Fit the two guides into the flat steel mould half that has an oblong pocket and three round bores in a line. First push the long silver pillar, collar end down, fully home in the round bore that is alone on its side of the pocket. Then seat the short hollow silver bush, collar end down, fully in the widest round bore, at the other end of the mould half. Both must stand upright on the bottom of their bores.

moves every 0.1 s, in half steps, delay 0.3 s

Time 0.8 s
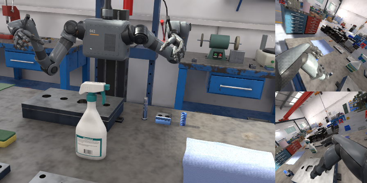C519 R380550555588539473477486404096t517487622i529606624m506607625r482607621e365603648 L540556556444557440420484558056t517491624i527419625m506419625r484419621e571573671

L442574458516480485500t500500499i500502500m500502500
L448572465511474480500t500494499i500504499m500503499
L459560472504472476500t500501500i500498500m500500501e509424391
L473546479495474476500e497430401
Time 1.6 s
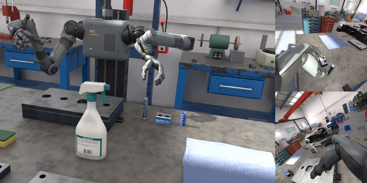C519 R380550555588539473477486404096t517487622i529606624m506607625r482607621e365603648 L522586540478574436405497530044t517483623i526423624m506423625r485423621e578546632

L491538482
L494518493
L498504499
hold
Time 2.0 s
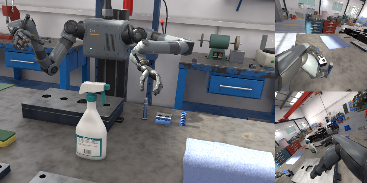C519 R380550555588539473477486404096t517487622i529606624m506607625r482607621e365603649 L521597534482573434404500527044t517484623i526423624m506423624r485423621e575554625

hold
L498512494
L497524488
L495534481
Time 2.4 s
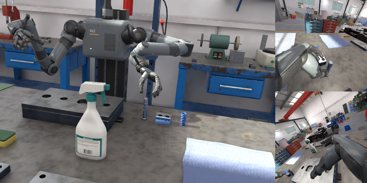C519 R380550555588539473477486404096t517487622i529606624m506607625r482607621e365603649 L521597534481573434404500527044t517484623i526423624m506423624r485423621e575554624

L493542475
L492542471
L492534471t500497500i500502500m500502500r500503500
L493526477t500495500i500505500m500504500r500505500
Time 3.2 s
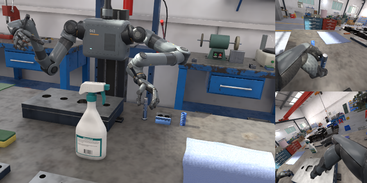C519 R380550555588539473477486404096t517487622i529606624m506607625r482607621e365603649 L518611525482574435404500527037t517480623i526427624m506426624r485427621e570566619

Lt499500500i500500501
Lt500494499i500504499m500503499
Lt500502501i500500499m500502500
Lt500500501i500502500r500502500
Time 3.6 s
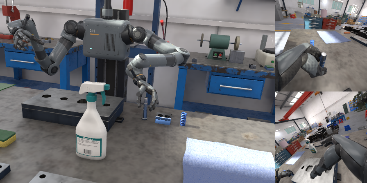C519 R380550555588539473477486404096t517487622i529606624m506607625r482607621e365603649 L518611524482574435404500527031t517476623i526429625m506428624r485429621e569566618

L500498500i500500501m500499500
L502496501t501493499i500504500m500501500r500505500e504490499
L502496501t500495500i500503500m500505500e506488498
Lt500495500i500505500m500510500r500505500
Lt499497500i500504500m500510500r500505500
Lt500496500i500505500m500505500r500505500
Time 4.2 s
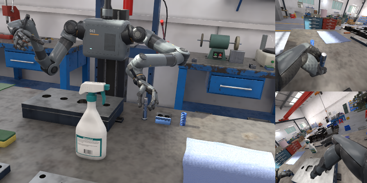C519 R380550555588539473477486404096t517487622i529606624m506607625r482607621e365603648 L518611524482574435404500527025t517473623i525433624m506430624r486433621e570565618

Lt500496500i500499500m500499500r500504500
Lt501495498i500502499m500501499r500504500
Lt501490497i500506498m500503499
L500498500t501486495i499510497m500506498
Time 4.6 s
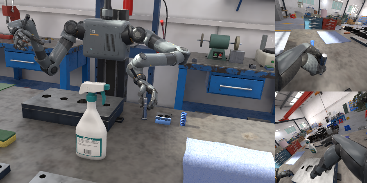C519 R380550555588539473477486404096t517487622i529606624m506607625r482607621e365603648 L518611524482574435404500527015t517470624i525437625m506439625r486439621e570565618

L501484502
L501466502498502501500r500501500
L498446499498512501500t503486496i499510497m500505498
L494432500500522500500t503485495m500506498
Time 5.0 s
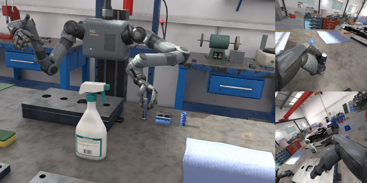C519 R380550555588539473477486404096t517487622i529606624m506607625r482607621e365603648 L518611525482574435404500527013t516467623i525437624m506439624r486442621e570564618

L489424499500528500500r500501500
L480424497500534500500t504484495i499511497
L463440494499536498500
L445458489498536499500
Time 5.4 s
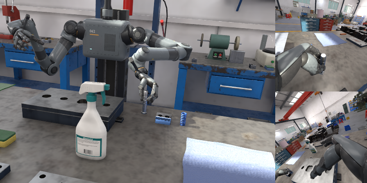C519 R380550555588539473477486404096t517487622i529606624m506607625r482607621e365603648 L517599524474574437407500538012t516467623i525437624m506439624r487443621e574553620

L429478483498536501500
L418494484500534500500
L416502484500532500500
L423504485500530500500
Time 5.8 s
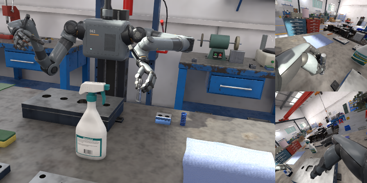C519 R380550555588539473477486404096t517487622i529606624m506607625r482607621e365603648 L507587522459573446421500561012t516467623i525437625m506439624r487444621e574549619

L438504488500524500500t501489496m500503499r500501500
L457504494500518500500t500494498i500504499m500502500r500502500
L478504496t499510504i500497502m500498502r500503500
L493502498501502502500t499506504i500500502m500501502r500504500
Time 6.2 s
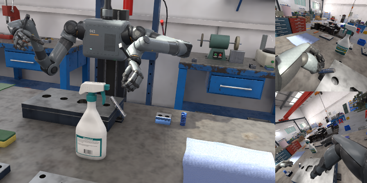C519 R380550555588539473477486404096t517487622i529606624m506607625r482607621e365603648 L489588519447574458438500578000t518456620i524445623m506444622r487444621e569556611

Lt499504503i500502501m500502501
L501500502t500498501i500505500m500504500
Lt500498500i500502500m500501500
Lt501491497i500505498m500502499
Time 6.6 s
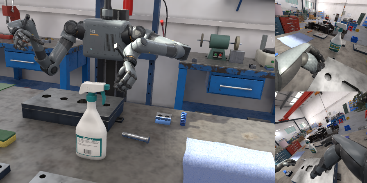C519 R380550555588539473477486404096t517487622i529606624m506607625r482607621e365603648 L484588518445574461442500582001t517461623i524443625m506444624r487447621e568557610

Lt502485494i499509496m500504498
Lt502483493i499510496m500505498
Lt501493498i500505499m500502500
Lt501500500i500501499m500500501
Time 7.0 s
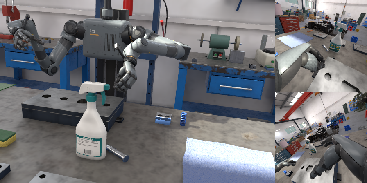C519 R380550555588539473477486404096t517487622i529606624m506607625r482607621e365603648 L485588518444573461442500582000t517459623i524447625m506447624r487449621e568557610

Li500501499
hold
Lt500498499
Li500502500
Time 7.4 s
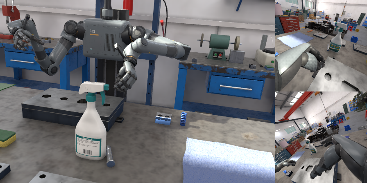C519 R380550555588539473477486404096t517487622i529606624m506607625r482607621e365603648 L485588518444573461442500582000t517458623i524447624m506448624r487449621e568557610

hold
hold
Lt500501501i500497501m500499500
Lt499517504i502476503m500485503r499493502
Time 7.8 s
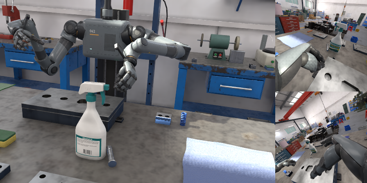C519 R380550555588539473477486404096t517487622i529606624m506607625r482607621e365603648 L485588518444573461442500582000t517458623i524447625m506448625r487449621e568557610

Lt498544501i505444495m500454501r497470503
Lt501561491i506437485m500438491r495442495
Lt502556484i505453481m500443482r494435483
Lt502538482
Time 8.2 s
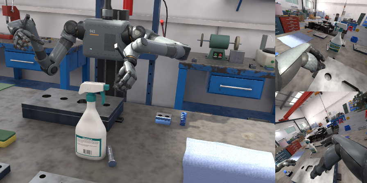C519 R380550555588539473477486404096t517487622i529606624m506607625r482607621e365603648 L485588518444573461442500582035t515477626i526420627m506429628r486438624e568557610

Li501490493
Li501495496m500493495r499492494
Lt500503497r499495496
L501500496499502498500t500501499i500499500m500498499r500498498
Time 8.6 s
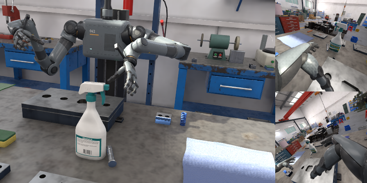C519 R380550555588539473477486404096t517487622i529606624m506607625r482607621e365603648 L485588518444573461442500582096t517533610i531374609m506374611r480376609e568557610

L502502485501504496500
L502506472504508491500
L506510455506514484500i500501500
L508510440507518479500
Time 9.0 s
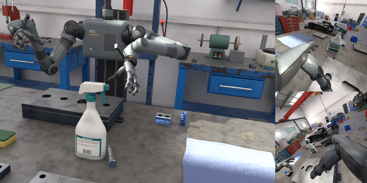C519 R380550555588539473477486404096t517487622i529606624m506607625r482607621e365603648 L485588517445574462443501582096t517537607i532370607m506370608r480370604e567557609

L507512431506520477500
L508514427506522477500
L510514424507522475500
L508514425507522473500
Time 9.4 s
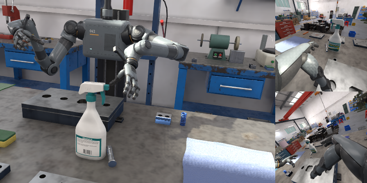C519 R380550555588539473477486404096t517487622i529606624m506607625r482607621e365603648 L487591505452583472455504589096t517536607i532371607m506370609r480371605e562558602

L505518430505522474500
L502526435505522476500
L500532442507522475500
L497538447505522476500
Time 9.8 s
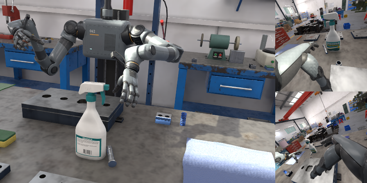C519 R380550555588539473477486404096t517487622i529606624m506607625r482607621e365603648 L489595491464592483470506595096t517536607i532371607m506370609r480371605e555558594

L493546454505522474500
L490554463505522474500
L486556473505520476500
L486552481505516480500
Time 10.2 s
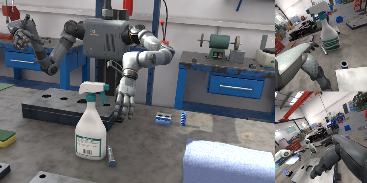C519 R380550555588539473477486404096t517487622i529606624m506607625r482607621e365603648 L490603478480598493487504599096t517536607i532371607m506370609r480371605e541558584

L490542488502512485500
L494530493501508489500
L495516497501504496500
hold
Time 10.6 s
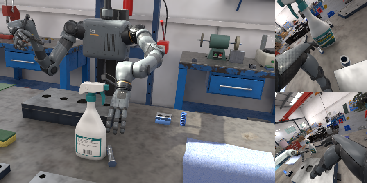C519 R380550555588539473477486404096t517487622i529606624m506607625r482607621e365603648 L488614473496600499502501600096t517536607i532371607m506370609r480371605e527558578

L500500500500500500500
hold
hold
L502510491
L505520482
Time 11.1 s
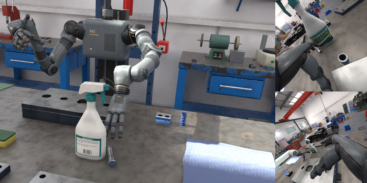C519 R380550555588539473477486404096t517487622i529606624m506607625r482607621e365603648 L488617472500600500505500600096t517536607i532371607m506370609r480371605e523558577

L505526482
L500528485500502500500
L490524495500504500500e469488492
L490518501e483480492
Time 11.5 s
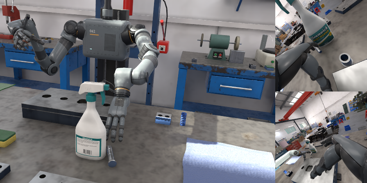C519 R380550555588539473477486404096t517487622i529606624m506607625r482607621e365603648 L488620470500600500505500600096t517536607i532371607m506370609r480371605e520558576

L510510497498498499500e494482493
L515514496500496500500e494494500
L508518498e492504502
L501518502e495506504
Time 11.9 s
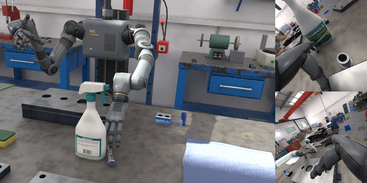C519 R380549556588539473477486404096t517487622i529606624m506607625r482607621e365603648 L488624468500600499507501600096t517536607i532371607m506369608r480371605e513555574

L499516504504500499500m500502502e494506502
Lm500503502e494504502
Lm500503503
hold
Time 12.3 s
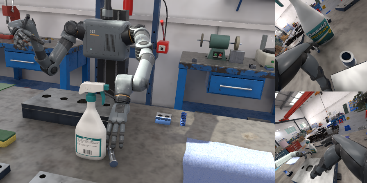C519 R380549556588539473477486404096t517487622i529606624m506607625r482607621e365603648 L489625467500600497505503600096t517536607i532371607m506368607r480371605e513555574

L499512504m500504503
R501502496 L504514507m500504503
L510516512m500504503
L516514520m500504504
L517512530m500505504
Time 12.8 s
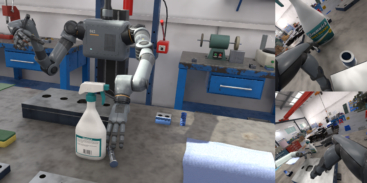C519 R380549556588539473477486404096t517487622i529606624m506607625r482607621e365603648 L489625467500600497505503600096t517536607i532371607m506369607r480371605e514555574

L521506536
L522504540m500500499
R501498502 L522502540i500504503m500498498
L523502535m500497498
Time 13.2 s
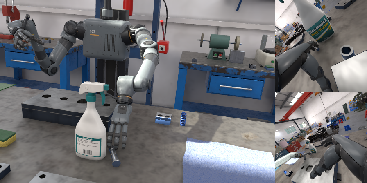C519 R380550555588539473477486404096t517487622i529606624m506607625r482607621e365603648 L492627471500600498505502600096t517536607i532369605m506372610r480371605e522553575

L522500533i500501501
L518498534
L518498534
L520500534
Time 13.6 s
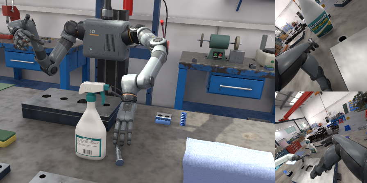C519 R380550555588539473477486404096t517487622i529606624m506607625r482607621e365603648 L497628480500600500505500600096t517536607i532372608m506370609r480371605e536548579

L520500534
L519500532500500500500
L519500532
R500500500 L517500530
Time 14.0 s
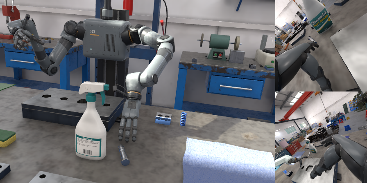C519 R380549555588539473477486404096t517487622i529606624m506607625r482607621e365603648 L502627488500600500505500600096t517536607i532372608m506370609r480371605e544545583

L512500520
hold
L501500502
hold
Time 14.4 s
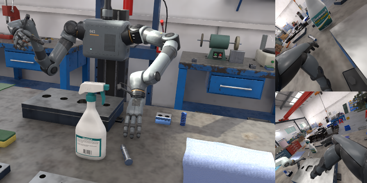C519 R380550555588539473477486404096t517487622i529606624m506607625r482607621e365603648 L505627494500600500505500600096t517536607i532372608m506370609r480371605e550542587

hold
L499488488500498500500
L496476470500494500500
L490468449500490500500i500499499
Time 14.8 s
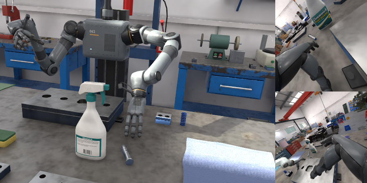C519 R380550555588539473477486404096t517487622i529606624m506607625r482607621e365603648 L506627495500600500505500600096t517536607i532372608m506370609r480371605e550542587

L484466430500488500500
L480474414500488500500
L477490413500486500500
L480500429500488500500
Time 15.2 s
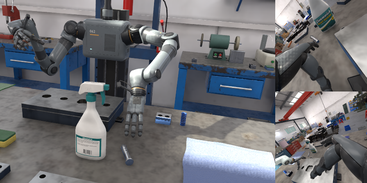C519 R380549555588539473477486404096t517487622i529606624m506607625r482607621e365603648 L504622486500600500500500600096t517536607i532371607m506370609r480371605e542543582

L486504452498492501500
L495502474
L499500490
hold
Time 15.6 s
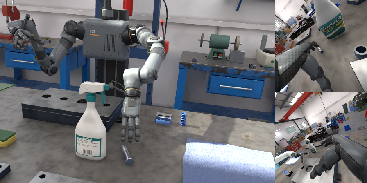C519 R380550555588539473477486404096t517487622i529606624m506607625r482607621e365603648 L500620470500600501492499600096t517536607i532371607m506370609r480371605e525549575

R500500500
hold
L500500500
hold
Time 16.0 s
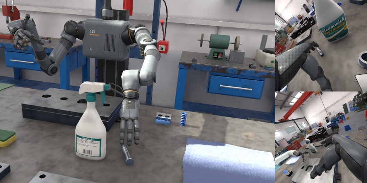C519 R380550555588539473477486404096t517487622i529606624m506607625r482607621e365603648 L500620467499600500490500599096t517536607i532371607m506370609r480371605e519551574

L502510501
L504518501
L502522501
L500522500
L500522500
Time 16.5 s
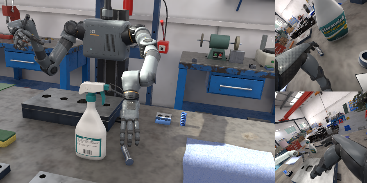C519 R380550555588539473477486404096t517487622i529606624m506607625r482607621e365603648 L500622467500600500490500599096t517536607i532371607m506370609r480371605e518552574

L498520501
L500514500
L501512502i500502501
L501512502504500499500i500502502
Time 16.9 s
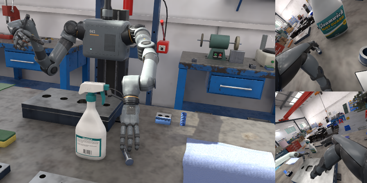C519 R380550555588539473477486404096t517487622i529606624m506607625r482607621e365603648 L500626467499600499490501599096t517536607i532370606m506370608r480371605e516554574

L502510501
Li500503503
hold
hold
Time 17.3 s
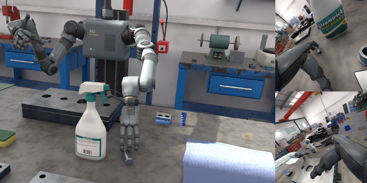C519 R380549556588539473477486404096t517487622i529606624m506607625r482607621e365603648 L500627467500600498490502599096t517536607i532369606m506370608r480371605e516555574

L499510511i500504503
L497510520
L496510524
L495510526i499506504m500502501
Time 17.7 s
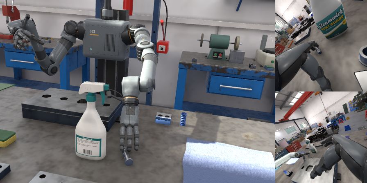C519 R380550555588539473477486404096t517487622i529606624m506607625r482607621e365603648 L500627467500600498490502599096t517536607i532369606m506369608r480371605e517554574

L497510520i499507504
L499510513i499508505m500503502
hold
L500510506i499508506m500503502
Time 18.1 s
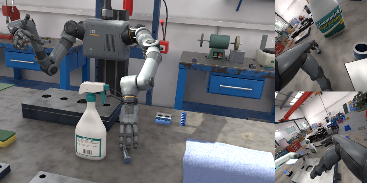C519 R380549555588539473477486404096t517487622i529606624m506607625r482607621e365603648 L499627471499600498490502599096t517536607i532369605m506368607r480371605e523552575

Li499509506m500504502
hold
L500510508i499509506m500504502
L501510516i499509506m500504502
